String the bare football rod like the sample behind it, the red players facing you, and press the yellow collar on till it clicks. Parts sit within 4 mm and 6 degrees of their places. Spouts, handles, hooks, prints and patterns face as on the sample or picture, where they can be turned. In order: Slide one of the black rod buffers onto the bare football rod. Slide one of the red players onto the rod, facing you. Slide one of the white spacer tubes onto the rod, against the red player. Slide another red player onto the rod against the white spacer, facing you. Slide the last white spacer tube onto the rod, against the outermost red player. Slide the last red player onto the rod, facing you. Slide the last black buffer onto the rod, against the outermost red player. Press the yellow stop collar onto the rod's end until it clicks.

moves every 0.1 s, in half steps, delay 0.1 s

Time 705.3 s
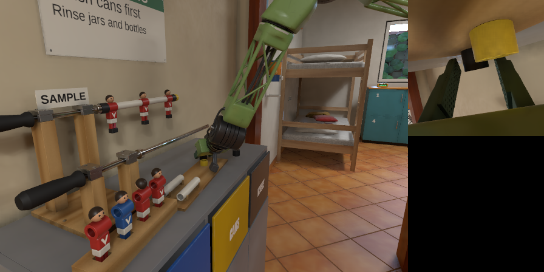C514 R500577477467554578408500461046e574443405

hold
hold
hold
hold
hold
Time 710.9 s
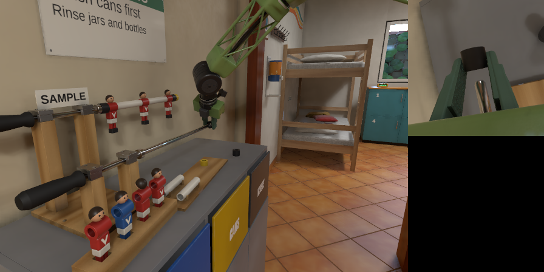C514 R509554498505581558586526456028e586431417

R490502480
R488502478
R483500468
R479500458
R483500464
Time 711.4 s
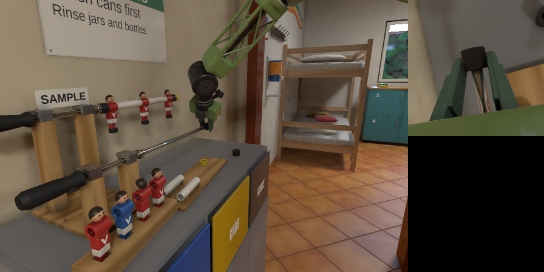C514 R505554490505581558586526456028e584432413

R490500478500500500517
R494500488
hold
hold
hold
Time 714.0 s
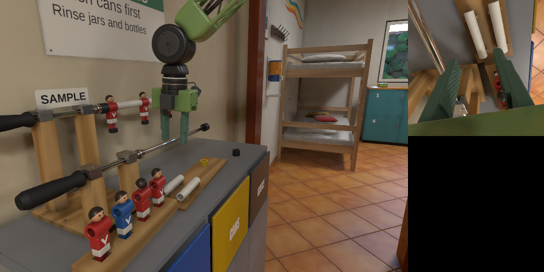C514 R482546405494600503591507459046e579418380

R470498393476494503500
R470500393476496505500
R472500397478496504500
R474508407482496504500
R476518421486496504500
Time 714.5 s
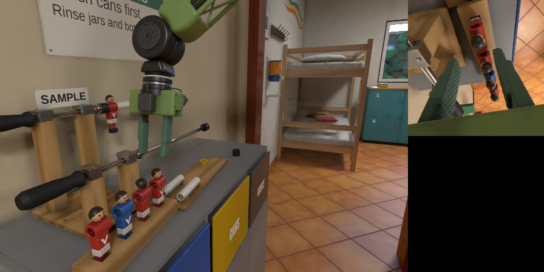C514 R474546375491598481593501462046e575421370

R485524452490498502500
R494526482
R500516498
hold
hold
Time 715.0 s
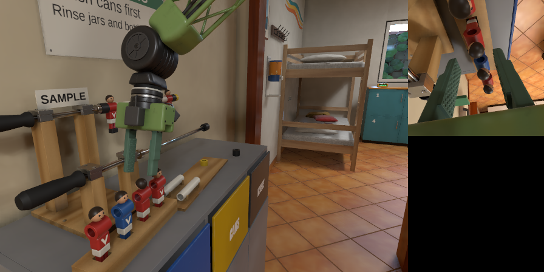C514 R471551364490596474593500464046e572426366

hold
R500510500
R500520500
R498532498
R500540498
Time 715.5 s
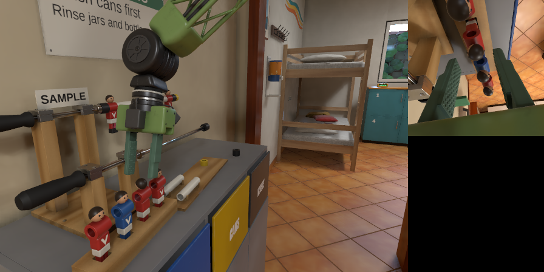C514 R471553363490596474593500464046e571427366

R500542498
R498538498
R498530498
R500522498
R500512500
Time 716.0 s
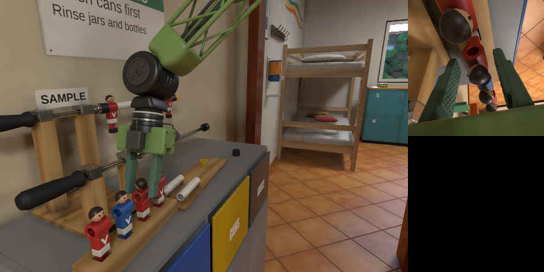C514 R470562363490596474593500464046e568433366

hold
hold
R500498500502500500469
hold
R500500500500500500500
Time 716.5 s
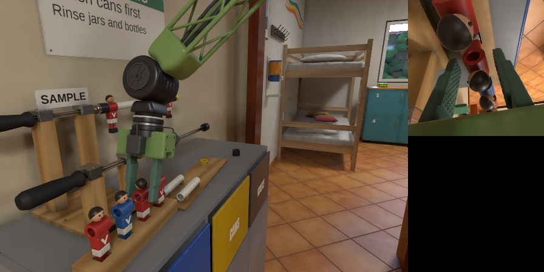C514 R470564363490596475593500464042e568434366

hold
hold
hold
hold
hold
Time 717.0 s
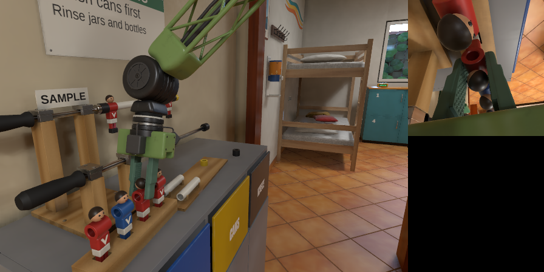C514 R470565363490596475593500464026e568434366

R500488500
R500472498
R502456498
R504452498500498500500
R516464492502490500500
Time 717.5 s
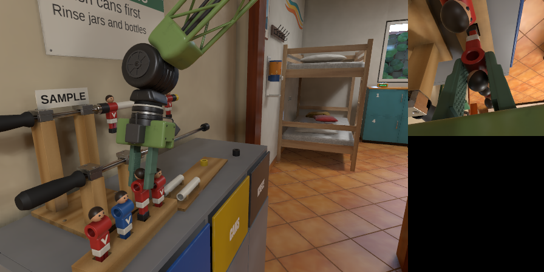C514 R470559363490596475593500464026e569430365

R532480481504482498500
R551494473506474498500
R565498475508468498500
R564498503508464498500
R553500539506464498500
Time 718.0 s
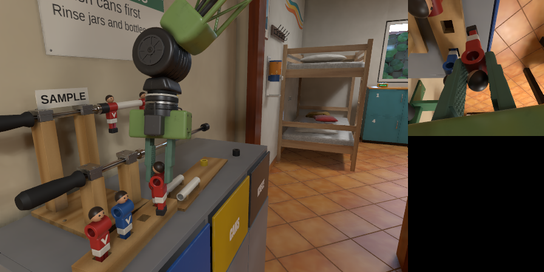C514 R481554358495597478598501483026e574420361

R542500575506464498500
R534500595506464498500
R532500603506464498500
R530500605506464498500
R530498603506464498500
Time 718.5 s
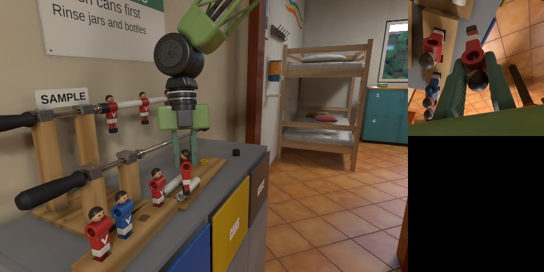C514 R494554381504599484598499521026e578417372

R530500603506464498500
R530500603506464498500
R528500605504464498500
R528500605504464498500
R530500605506464498500
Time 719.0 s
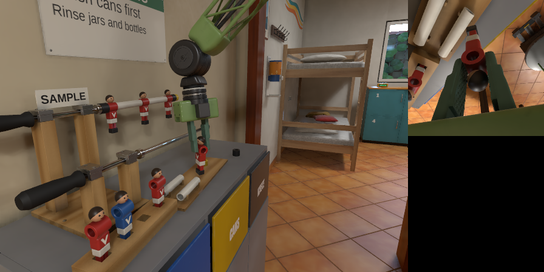C514 R502554410510599490584497554026e581418387

R530500603506464498500
R528500603504462498500
R528500603504462498500
R528498605506464498500
R528498605506464498500
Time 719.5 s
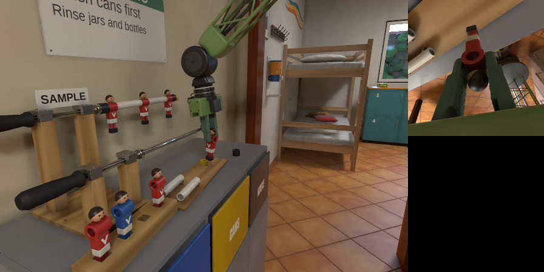C514 R510554439514599499560493580026e585420402

R528498603506464498500
R528498603506464498500
R528498603506464498500
R528500605506464496500
R526500605506464496500
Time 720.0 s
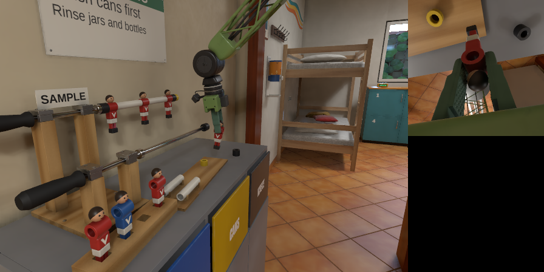C514 R518553468515599509529487595026e590423416

R520500600506464496500
R512500592506464496500
R488502576508464496500
R465504561508466496500
R455504543508466496500
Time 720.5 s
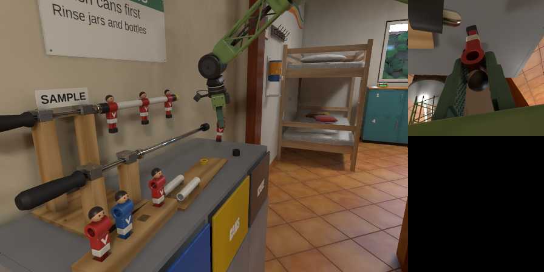C514 R520553493514597519494482598026e593429427

R459502529506462496500
R472500515502450490500
R486500506496436484500
R496500500492428482500
R498500500490426480500
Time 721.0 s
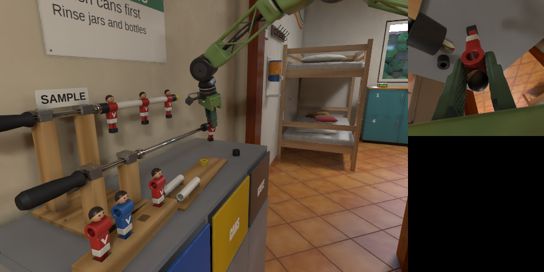C514 R512554499513596526446485583026e589437428

R498500500492430482500
R496502502492440484500
R498500502494462490500
R498502500498484496500
hold
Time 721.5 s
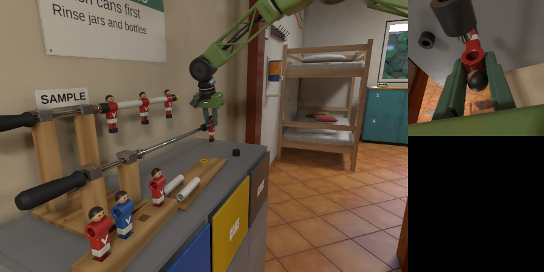C514 R511554499512596525411499546026e589438429

hold
hold
R496500492
R492500484498502500500
R490500480496502498500
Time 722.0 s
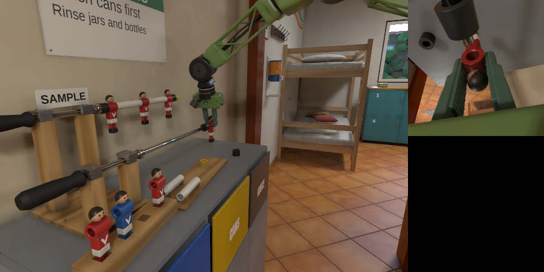C514 R511554498512596525411499545026e589438428

R492502480
R490502478
R487500474
R481500464
R477500455
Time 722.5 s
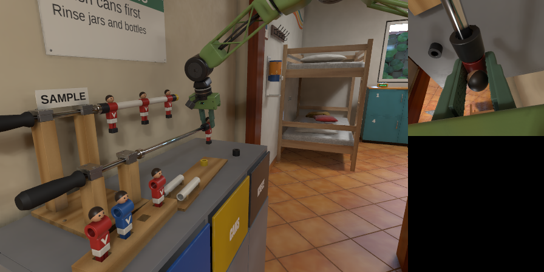C514 R507554491513596524411501546026e587438425

R481498460
R487500476500500500517
R494500490
hold
hold
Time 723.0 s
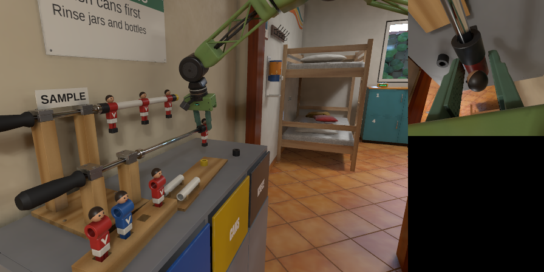C514 R504554484513596524411501546034e584438420

hold
hold
R500486498
R498470496
R496450492496498502500
R494444488494498504500
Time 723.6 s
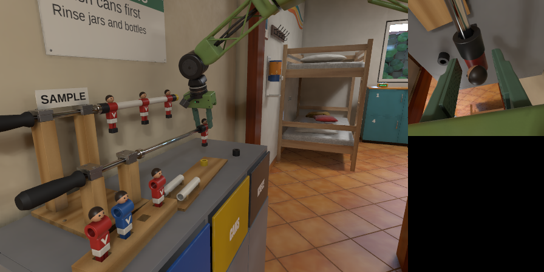C514 R504552484513596524411501546043e585436419

R497458474494498504500
R499486452492498506496
R496508426492496506500
R498518408494496506497
R492526398498498506500
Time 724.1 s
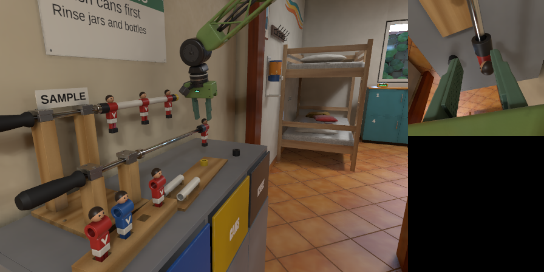C514 R502543475508598518410499544039e587426414

R484526396500498504500
R474528399500498504500
R468530403502498504500
R464530405506496502500
R462528403508496502497
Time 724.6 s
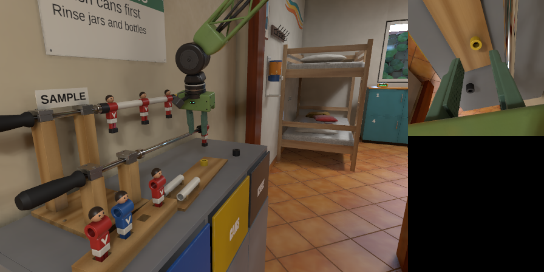C514 R497551445503598518409495541036e583422399

R462530405510498502497
R462530407512498502500
R460530409514496502500
R462530411516496502500
R466534423514498500500
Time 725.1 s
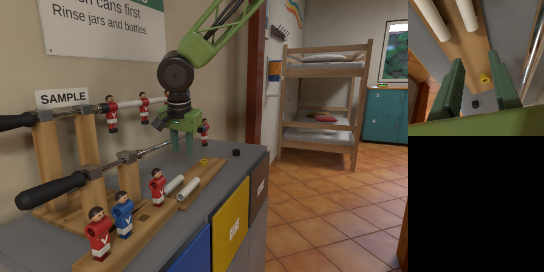C514 R487559421501596527408490538033e574427379

R473542441510498500500
R483538470506500500500
R494528492
R498516502
hold
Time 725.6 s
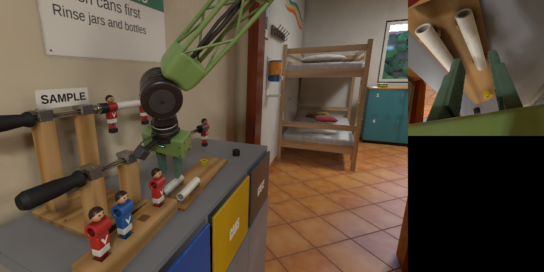C514 R480569406501593537408486536033e567435368

R500498500
hold
R500502500
R502510504
R502520506500498500500
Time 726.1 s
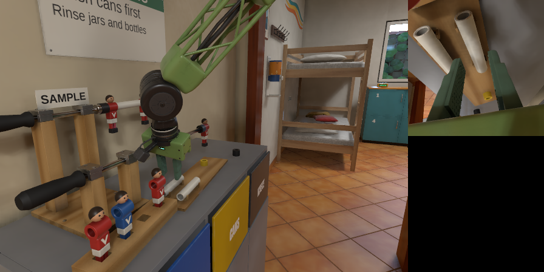C514 R480570406500593537408486536033e567436368

R500530510
R500536514
R500532514
R500522510
R500510504
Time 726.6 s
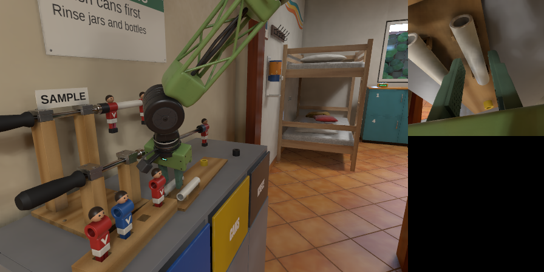C514 R480578409500593537407486535033e565441371

hold
hold
R502500500500500500477
hold
hold
hold
